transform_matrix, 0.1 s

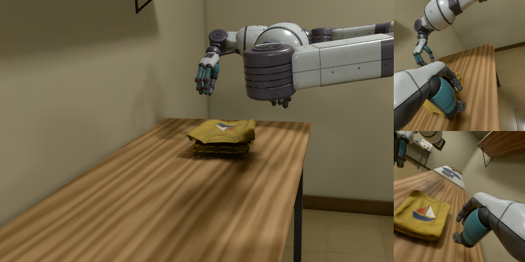R 882 -341 1004, 5 26 -96, 16 95 26, 30, tips 21 33 153, 30 83 155, 6 84 155. L 555 -148 1004, 1 1 -100, -58 81 0, 31, tips 21 -33 153, 30 -83 154, 6 -84 154. Base. Camera 355 1431 1325, 30 -92 -26, -95 -30 -4
right matrix: -0.987 0.157 0.046 0.882 0.163 0.952 0.260 -0.341 -0.003 0.264 -0.965 1.004; gripper: 0.030; thumb: 0.021 0.033 0.153; index: 0.030 0.083 0.155; middle: 0.006 0.084 0.155
left matrix: -0.814 -0.581 0.007 0.555 -0.581 0.814 0.006 -0.148 -0.009 0.001 -1.000 1.004; gripper: 0.031; thumb: 0.021 -0.033 0.153; index: 0.030 -0.083 0.154; middle: 0.006 -0.084 0.154
base: 0.000 0.000 0.000

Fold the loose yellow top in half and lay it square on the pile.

right matrix: -0.987 0.157 0.044 0.884 0.163 0.954 0.252 -0.335 -0.002 0.256 -0.967 1.004; gripper: 0.038; thumb: 0.021 0.028 0.154; index: 0.030 0.089 0.155; middle: 0.006 0.089 0.155
left matrix: -0.819 -0.574 0.007 0.555 -0.574 0.819 0.006 -0.148 -0.009 0.001 -1.000 1.002; gripper: 0.039; thumb: 0.021 -0.027 0.153; index: 0.030 -0.089 0.154; middle: 0.006 -0.090 0.154
